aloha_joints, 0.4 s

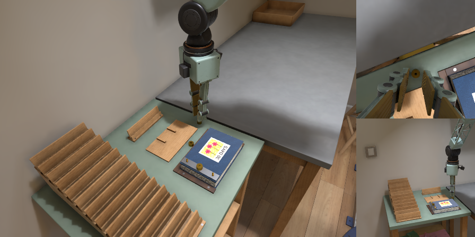R joints 3 53 90 0 36 -53, 892 -38 53, 0 0 -100, -77 64 0, 27. Torso joints 163. Base. Camera 664 544 574, 36 -66 -66, -90 -42 -7
[0.044, 0.931, 1.575, -0.001, 0.636, -0.917, 0.15, 0.163, 0.000, 0.000, 0.000]

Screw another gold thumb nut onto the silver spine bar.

[0.045, 0.960, 1.577, 0.000, 0.605, -0.918, 0.15, 0.163, 0.000, 0.000, 0.000]
